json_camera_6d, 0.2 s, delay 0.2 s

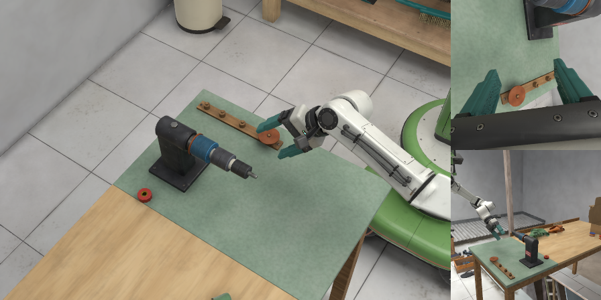R 114 -23 1387, -68 29 67, -62 -71 -34, 76. Base. Camera 1256, -4 -59 -80
{"arm": {"position": [0.114, -0.023, 1.387], "rotation": [-0.378, 0.648, -0.661, -0.624, -0.706, -0.335], "gripper": 0.076}, "base": [0.000, 0.000, 0.000]}

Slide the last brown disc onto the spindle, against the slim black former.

{"arm": {"position": [0.123, -0.053, 1.439], "rotation": [-0.702, 0.072, -0.709, -0.274, -0.946, 0.175], "gripper": 0.076}, "base": [0.000, 0.000, 0.000]}
